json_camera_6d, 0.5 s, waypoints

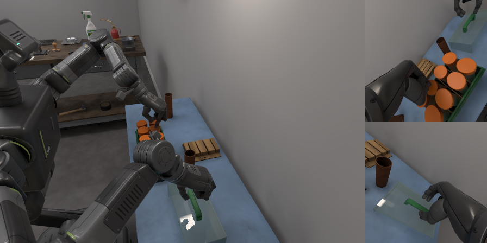R 34 209 612, 0 82 57, 96 -17 24, 34, tips 15 22 124, 24 71 125, 6 71 125, -10 40 66, -21 39 60. L -102 15 851, 1 82 57, -99 -8 14, 0, tips 21 -44 80, 18 -43 123, 6 -44 74, -10 -40 66, -22 -39 60. Base. Camera 659, 0 -82 -57
{"right": {"position": [0.034, 0.209, 0.612], "rotation": [-0.291, -0.545, 0.786, 0.957, -0.168, 0.238], "gripper": 0.034, "thumb": [0.015, 0.022, 0.124], "index": [0.024, 0.071, 0.125], "middle": [0.006, 0.071, 0.125], "ring": [-0.010, 0.040, 0.066], "little": [-0.021, 0.039, 0.060]}, "left": {"position": [-0.102, 0.015, 0.851], "rotation": [-0.167, 0.559, -0.812, -0.986, -0.083, 0.145], "gripper": 0.000, "thumb": [0.021, -0.044, 0.080], "index": [0.018, -0.043, 0.123], "middle": [0.006, -0.044, 0.074], "ring": [-0.010, -0.040, 0.066], "little": [-0.022, -0.039, 0.060]}, "base": [0.000, 0.000, 0.000]}

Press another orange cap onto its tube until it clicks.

{"right": {"position": [0.035, 0.209, 0.613], "rotation": [-0.291, -0.544, 0.787, 0.957, -0.167, 0.238], "gripper": 0.034, "thumb": [0.015, 0.023, 0.124], "index": [0.024, 0.071, 0.125], "middle": [0.006, 0.071, 0.125], "ring": [-0.010, 0.040, 0.067], "little": [-0.021, 0.039, 0.060]}, "left": {"position": [-0.149, 0.019, 0.839], "rotation": [-0.175, 0.566, -0.805, -0.985, -0.098, 0.145], "gripper": 0.000, "thumb": [0.022, -0.044, 0.080], "index": [0.017, -0.048, 0.124], "middle": [0.006, -0.044, 0.075], "ring": [-0.010, -0.040, 0.067], "little": [-0.022, -0.039, 0.060]}, "base": [0.000, 0.000, 0.000]}
